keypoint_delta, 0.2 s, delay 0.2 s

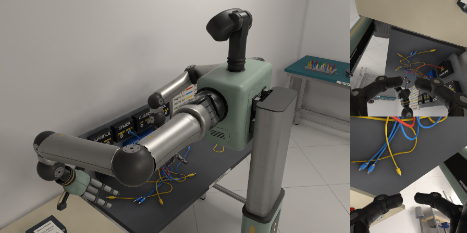R -69 920 1212, 11 92 -38, 99 -6 15, 16, tips 0 -18 129, 23 101 130, 0 16 131, -23 102 129. L -305 749 852, 27 83 49, -88 1 47, 17, tips 0 18 129, 23 -103 129, 0 -16 131, -23 -103 129. Base. Camera 1077, -1 47 88, 100 2 0

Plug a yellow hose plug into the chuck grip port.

R500500500t500499500i500502499m500500500r500500500 L500500500t500500500i500501500m500500500r500500500 B500499579
